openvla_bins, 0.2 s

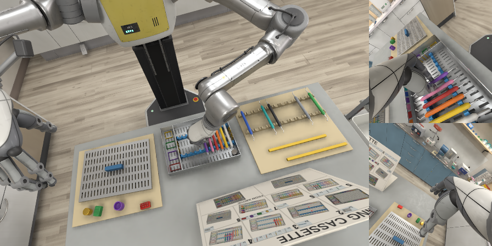R -278 61 390, 14 48 87, 21 84 -50, 104, tips 9 -10 133, 25 112 135, 7 113 135, -11 113 131. L 75 64 750, 33 42 85, 92 -34 -19, 0, tips 17 -39 134, 17 -62 137, 7 -48 68, -11 -46 60. Base. Camera 721, -15 -48 -87

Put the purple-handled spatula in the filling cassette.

128 128 128 128 128 128 255 128 128 128 128 128 128 128 128 128 128 128 128 127 128 127 128 128 128 5 128 129 128 128 127 128 128 128 128 128 128 128 128 128 128
